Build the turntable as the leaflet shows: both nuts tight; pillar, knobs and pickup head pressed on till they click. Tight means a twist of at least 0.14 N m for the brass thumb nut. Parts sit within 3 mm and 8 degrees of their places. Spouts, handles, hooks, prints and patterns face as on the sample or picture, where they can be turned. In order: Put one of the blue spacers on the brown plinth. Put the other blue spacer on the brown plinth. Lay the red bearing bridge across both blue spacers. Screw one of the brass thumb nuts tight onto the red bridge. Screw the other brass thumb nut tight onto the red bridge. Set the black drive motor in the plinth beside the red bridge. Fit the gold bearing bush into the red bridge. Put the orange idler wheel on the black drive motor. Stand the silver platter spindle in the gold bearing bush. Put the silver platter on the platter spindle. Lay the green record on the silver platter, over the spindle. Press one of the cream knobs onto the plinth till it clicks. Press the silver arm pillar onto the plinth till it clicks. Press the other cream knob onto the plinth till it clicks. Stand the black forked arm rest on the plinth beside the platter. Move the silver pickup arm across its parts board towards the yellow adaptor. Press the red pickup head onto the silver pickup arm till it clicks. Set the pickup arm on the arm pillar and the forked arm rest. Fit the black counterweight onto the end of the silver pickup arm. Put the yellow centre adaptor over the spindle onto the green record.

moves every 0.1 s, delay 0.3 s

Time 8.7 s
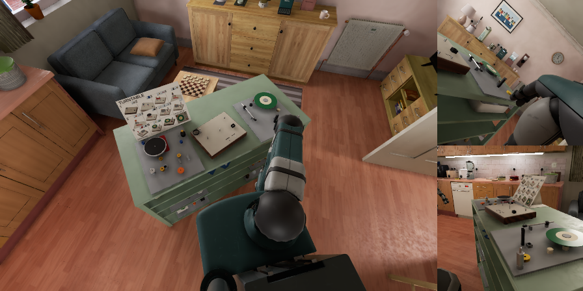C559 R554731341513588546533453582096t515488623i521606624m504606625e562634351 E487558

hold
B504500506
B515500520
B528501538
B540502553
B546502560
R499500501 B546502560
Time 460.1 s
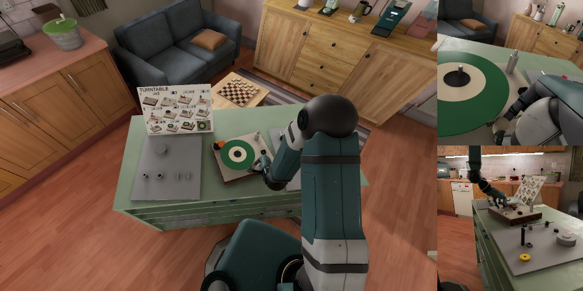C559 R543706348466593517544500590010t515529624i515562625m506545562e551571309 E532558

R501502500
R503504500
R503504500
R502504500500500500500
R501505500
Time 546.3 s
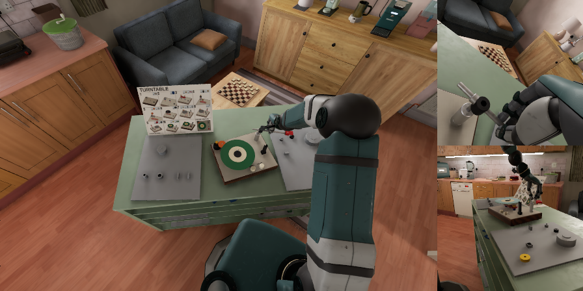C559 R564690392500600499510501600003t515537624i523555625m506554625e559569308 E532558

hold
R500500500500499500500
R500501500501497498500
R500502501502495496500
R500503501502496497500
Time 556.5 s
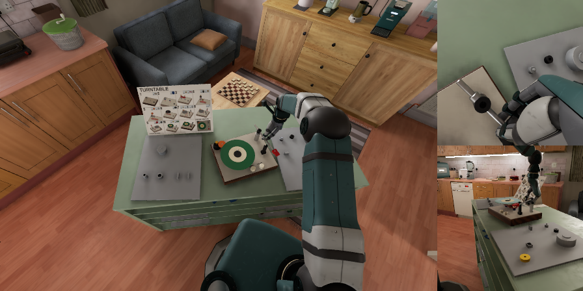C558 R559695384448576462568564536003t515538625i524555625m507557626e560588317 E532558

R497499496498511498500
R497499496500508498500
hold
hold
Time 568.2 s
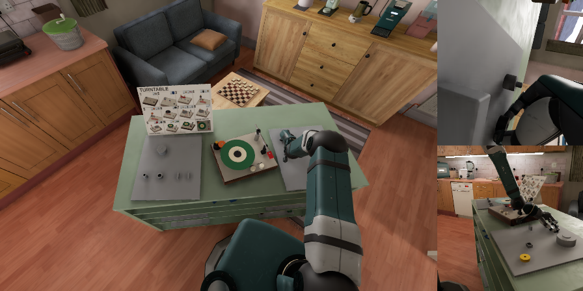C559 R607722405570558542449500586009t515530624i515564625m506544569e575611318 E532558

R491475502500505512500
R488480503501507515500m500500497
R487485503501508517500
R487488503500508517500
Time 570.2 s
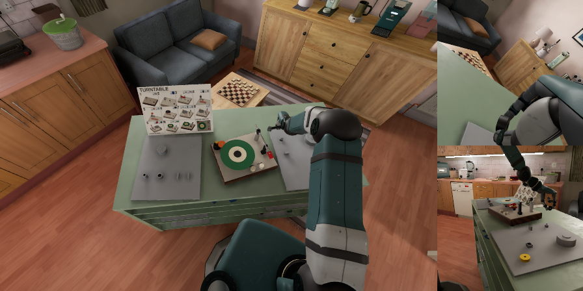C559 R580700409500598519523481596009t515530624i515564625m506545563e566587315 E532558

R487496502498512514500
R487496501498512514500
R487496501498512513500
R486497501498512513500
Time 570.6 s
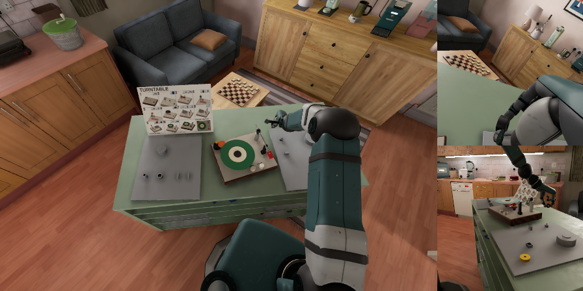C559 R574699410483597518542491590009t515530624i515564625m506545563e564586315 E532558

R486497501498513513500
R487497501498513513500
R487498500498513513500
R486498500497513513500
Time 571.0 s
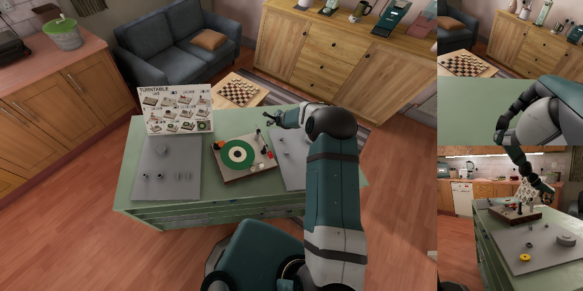C559 R568697411469593519557502582009t515530624i515564625m506545563e563585315 E532558

R486498500497513512500
R486498500497513512500
R486498499497514512500
R486498499497514512500
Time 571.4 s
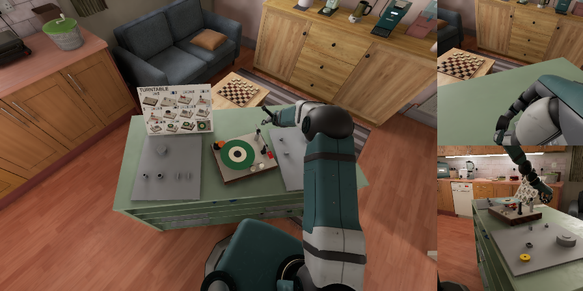C559 R561696411454585525571519567009t515530624i515564625m506545563e560584315 E532558

R486499499497514511500
R487500498497514511500
R487500497496513510500
R488501495497512509500
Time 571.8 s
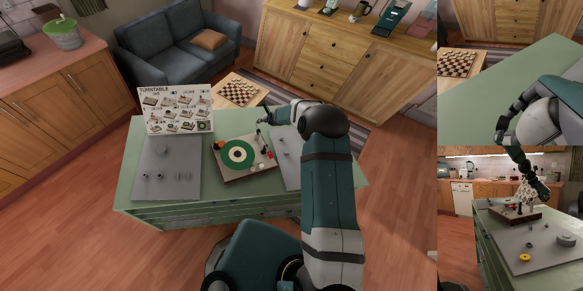C559 R555695411445577532579535550009t515530624i515564625m506545563e557583315 E532558

R491502494497510507500
R495504491498508505500
R499506489499505503500
R501505492
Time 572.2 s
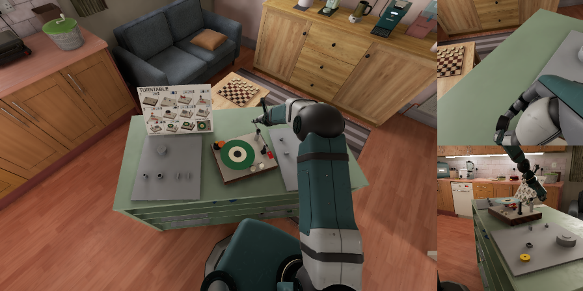C559 R549695410441571539581549533009t515530624i515564625m506545563e554583315 E532558

R501503496
R500501499500500500500
hold
hold
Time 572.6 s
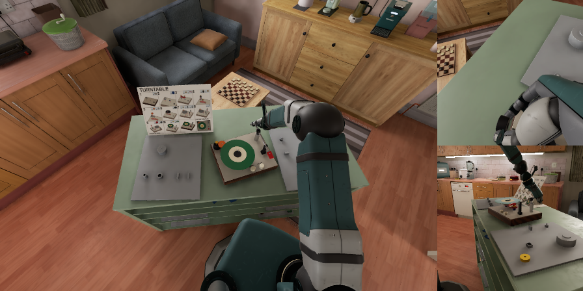C559 R549697407441569542581552527009t515530624i515564625m506545563e554582315 E532558

R500499500499499500500
R499499500497498499500
R499499499497498499500
hold
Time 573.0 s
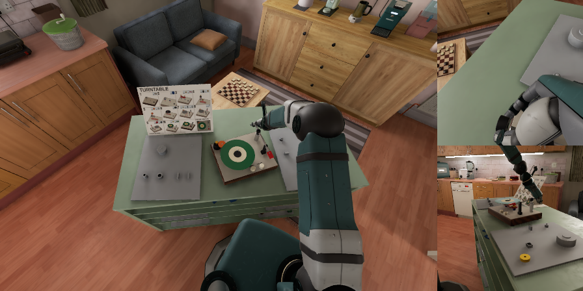C559 R549697406441569541581553527009t515530624i515564625m506545563e554582315 E532558

hold
hold
hold
R501500499
R501500498
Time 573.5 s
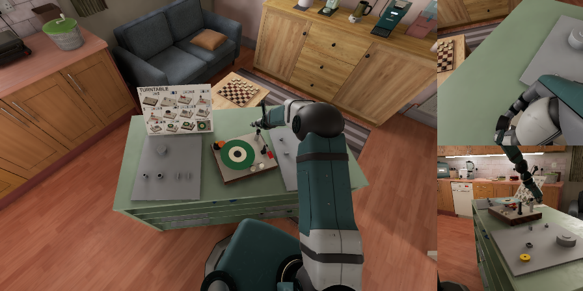C559 R548697406441571538581553527009t515530624i515564625m506545563e554582315 E532558

R501500498
R501500498
R501499498
R501499498
R501499498
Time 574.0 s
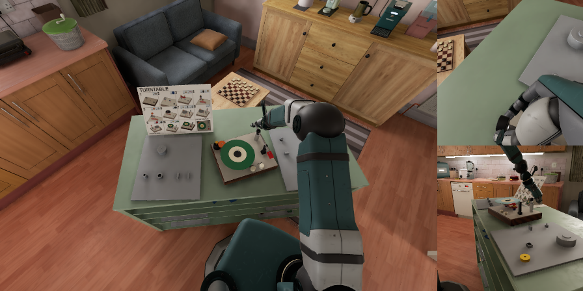C559 R549697405441571538581552527009t515530624i515564625m506545563e554581314 E532558

R501500498
R501500498
hold
hold
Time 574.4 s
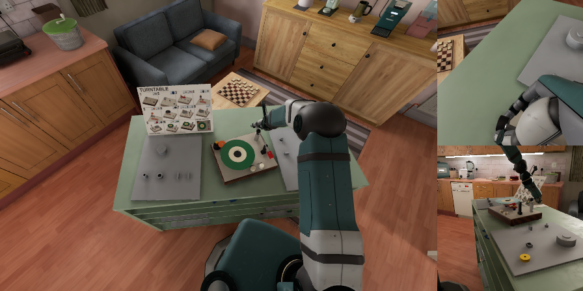C559 R549697404441571538581552527009t515530624i515564625m506545563e554581314 E532558

hold
R500500498t502512497i502488497
R501500496t502513496i502487496
R501499496t502514496
R502499496500501500500i502486496
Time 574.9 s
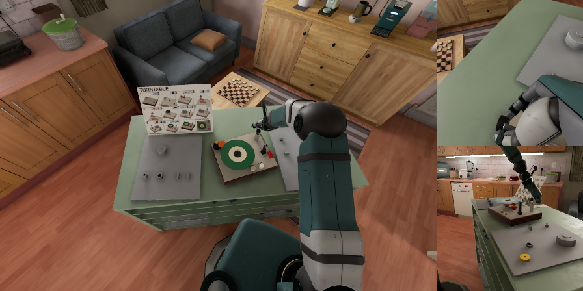C559 R549697404441571538581552527009t515530624i515564625m506545563e554580314 E532558

R502500496
R501500496
R501500496
R501500496
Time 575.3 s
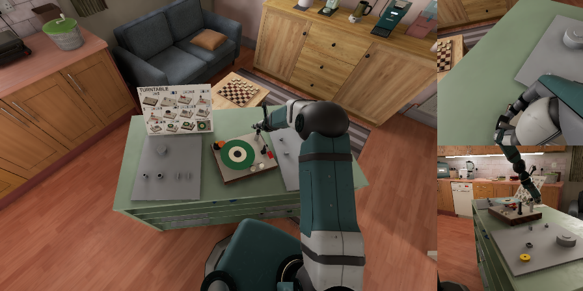C559 R550697402441571539581552526008t516531624i515564625m506545563e555579313 E532558

R502500496
R502500496
R501500496
R501499496
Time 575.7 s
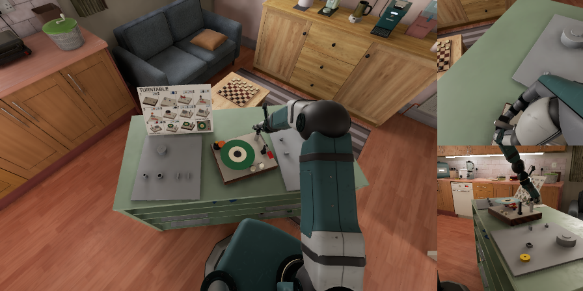C559 R550697400442571539581552526008t516531624i515564625m506545563e555578313 E532558

hold
hold
hold
Rt500507498i501493498
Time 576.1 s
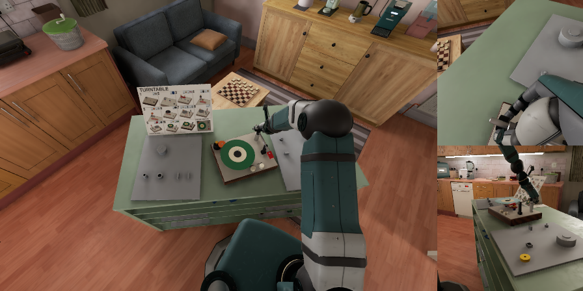C559 R551697399442571539581552526008t516531624i515564625m506545563e555578313 E532558

Rt501500500i500499500
Rt500498500i500502500
Rt500496500i500504500
Rt499494500i500506500m500500502
Rt499494500m500499506
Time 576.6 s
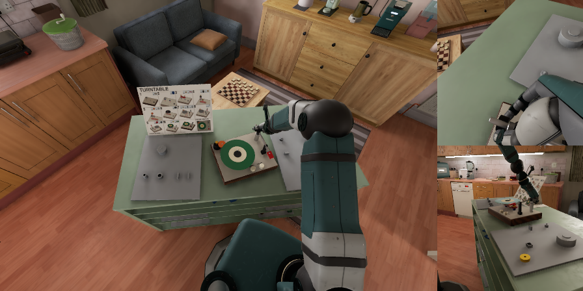C559 R551697399442571539581552526011t516529624i515565626m506545563e555578313 E532558

Rm500498507
Rt500498500m500499507
R503496501500501500500m500500506
R508487503500502500500m500501506
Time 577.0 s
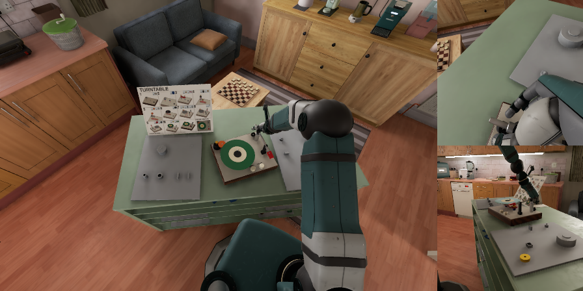C559 R551697399442571539581552526019t515523624i515571626m507543567e555577313 E532558

R510479503500502500500
R509476502500502500500
R506482502
hold
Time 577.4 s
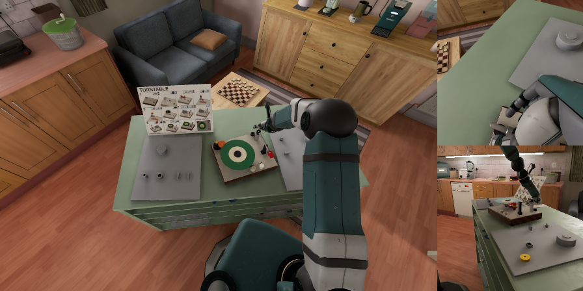C559 R553692400442571540582552524020t515523624i515571626m507543574e556574311 E532558

R501498501
hold
R500500499
R500494499t500499500i500501500
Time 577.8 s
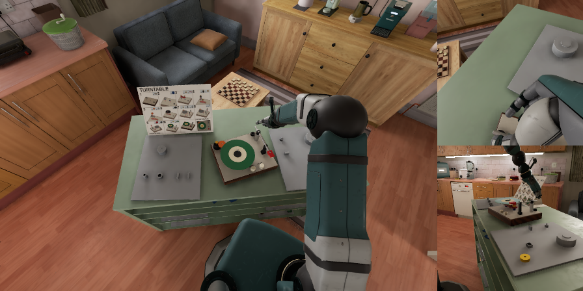C559 R555687401443571541582552524020t515523624i515571626m507544575e557572309 E532558

R500481500
R499471501500496498500
R498467501501490495500
R496471502502486493500
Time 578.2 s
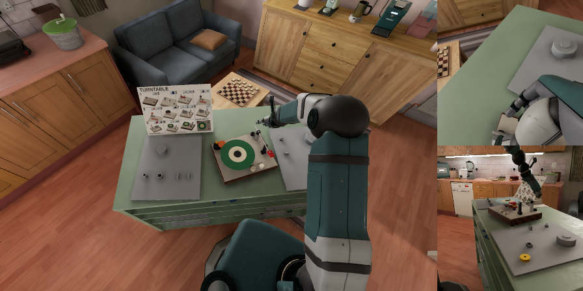C559 R555683400443571541582552524021t515522624i515572626m507544575e557569307 E532558

R495482502502485492500
R495491502501484491500
R495497503501484491500
R495499503502484491500
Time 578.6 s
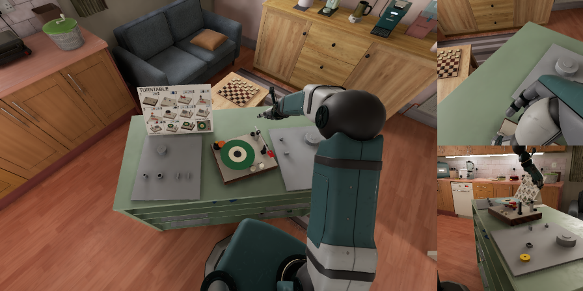C558 R554672401443576532581544539021t515522624i515572626m507544575e556563303 E532558

R495500502502484491500
R495502502502484490500
R494503502502484490500
R494504502502484490500
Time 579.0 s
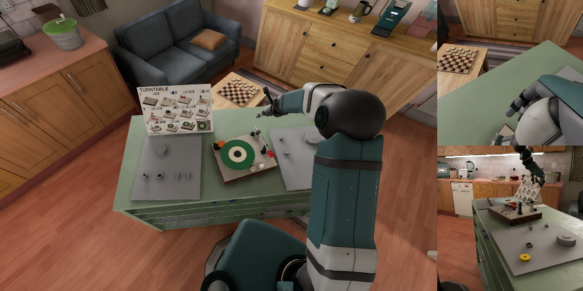C559 R552672401448583520574532559021t515522624i515572626m507544575e556563304 E532558

R495504502502484490500
R495505501502485490500
R495505501502485490500
R495506502502485490500
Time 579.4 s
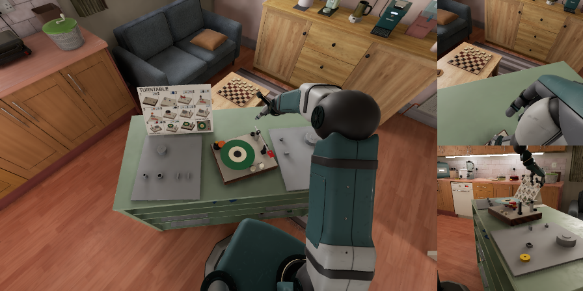C559 R550673402456589512563521575021t515522624i515572626m507544575e555564304 E532558

R494506502502485490500
R494507502502485490500
R495507501503485490500
R495507501503485490500
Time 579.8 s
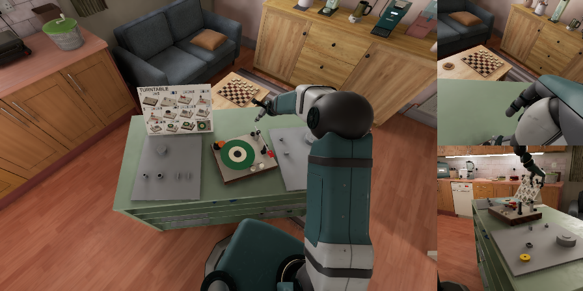C559 R548676402469595505544509590021t515522624i515572626m507544575e553567306 E532558

R494508501502485489500
R494508501502485489500
R495508501502485489500
R495508501503485489500
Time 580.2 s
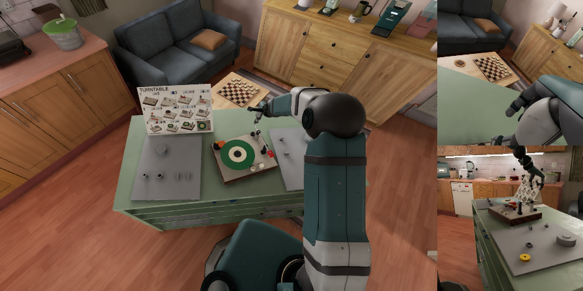C559 R547680403484599503523501597021t515522624i515572626m507544575e552569308 E532558

R494509501503485489500
R494510500502486489500
R495510501502486489500
R495510501503486489500
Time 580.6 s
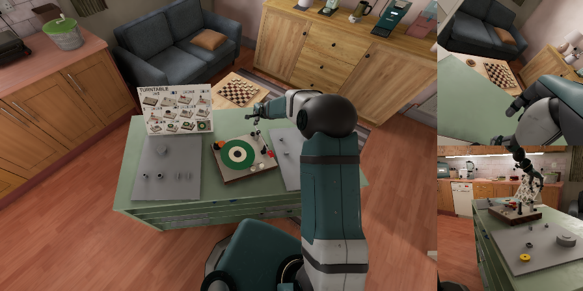C559 R545683404499600505499495600021t515522624i515572626m507544575e550571309 E532558

R495510500503486489500
R495511500503486489500
R495511501503486488500
R496512501503486488500
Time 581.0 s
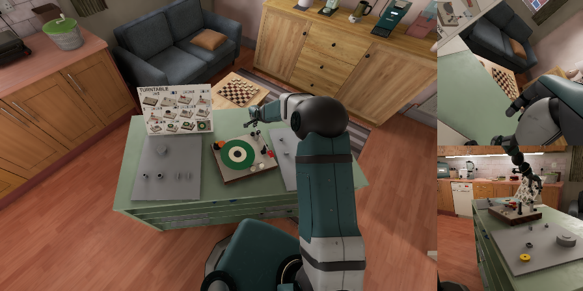C559 R544688404514598510477493597021t515522624i515572626m507544575e549574311 E532558

R496513501503486488500
R496513501503486488500
R496514501503487488500
R497514501503488490500
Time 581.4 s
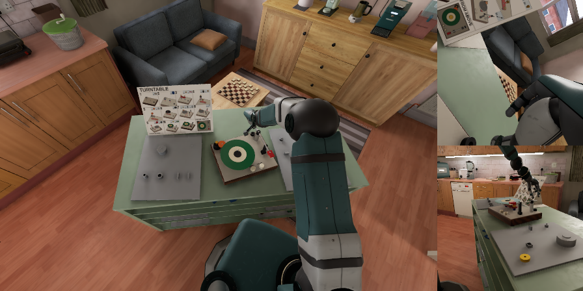C559 R542693405528594519456495589021t515522624i515572626m507544575e547577312 E532558

R499514502503490491500
R501514503502493493500
R503514503501496496500
R503510503
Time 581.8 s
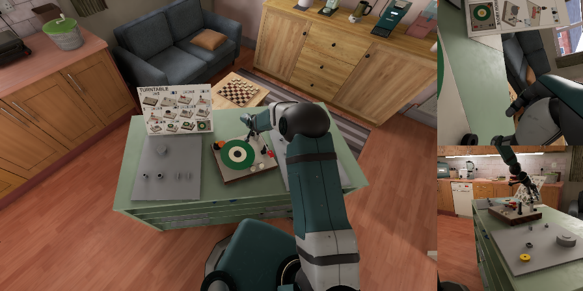C559 R542699406539587529440500580021t515522624i515572626m507544575e546582315 E532558

hold
R501500500500500500500
hold
hold
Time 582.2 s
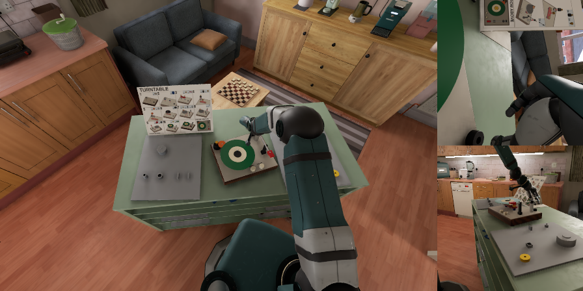C559 R543703407541586531437502578021t515522624i515572626m507544575e546586316 E532558

R500506500
R500512500
R500513500
R501510500
R500508500
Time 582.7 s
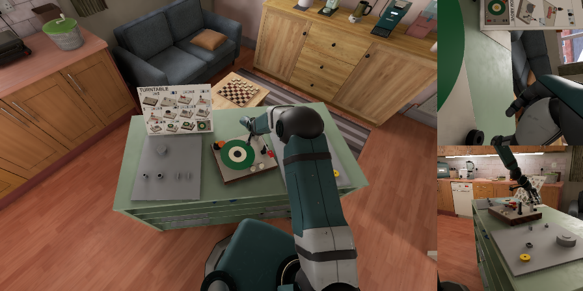C559 R543705407541586531437502578021t515522624i515572626m507544575e546588317 E532558

R500506500
R499503500
R498501499
R494501497500499500500
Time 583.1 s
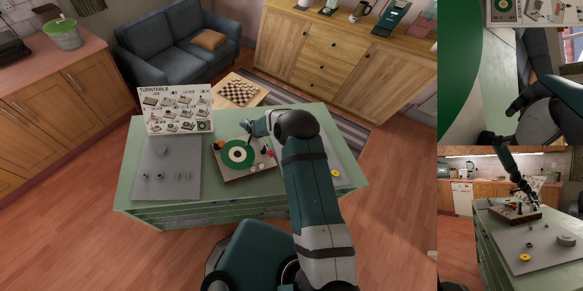C559 R543709407541586531437502578021t515522624i515572626m507544575e546591318 E532558

R491501496500498500500t501499501
R490500496500498500500
R490500496500498500500t502499501
R490501495
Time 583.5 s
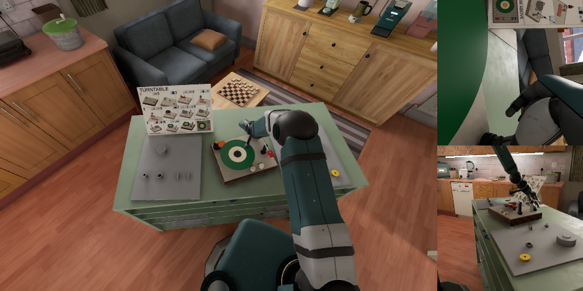C559 R541709407541586532436502577021t514522624i515572626m507544575e545591318 E532558

R489501495500498500500t503500500
R489501496500498500500
R490500496
R494498497
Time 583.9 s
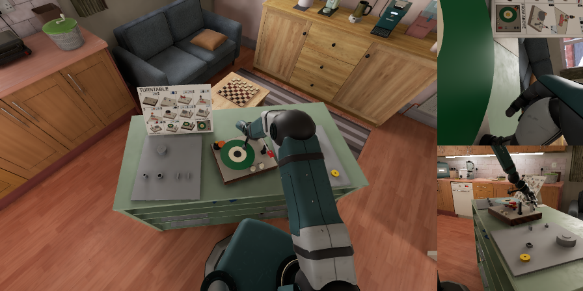C559 R537709405540586533434502575023t514520625i515572626m507544575e543590317 E532558

R497495499t503501500
R499490500500500500500
R500486500t499501500
R500490500
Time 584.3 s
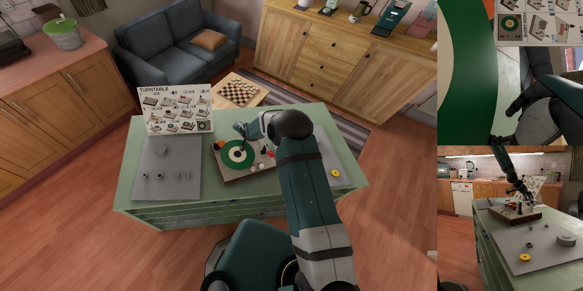C559 R534709404539586533433502574022t515521625i515572626m507544575e541589317 E532558

hold
hold
hold
hold
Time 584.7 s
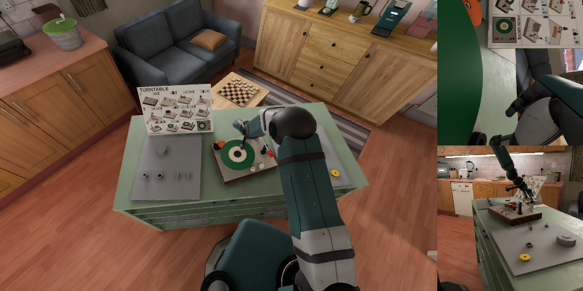C558 R534705404539586533433502574022t516521625i515572626m507544575e541586316 E532558

R503500498499502502500
R505500496498505503500
R507500494498506504500
R507500494498506505500
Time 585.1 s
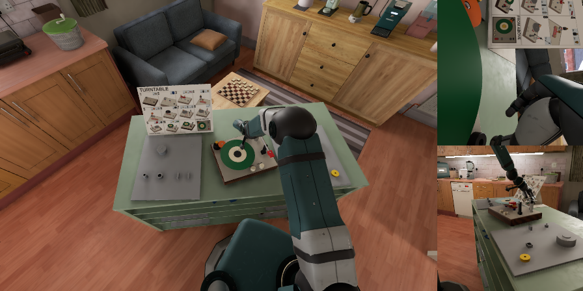C559 R534705403539586532434502575021t516522625i515572626m507544575e542586316 E532558

R507501494497507505500
R507503494497506505500
R506508495498505503500
R504513496499503502500
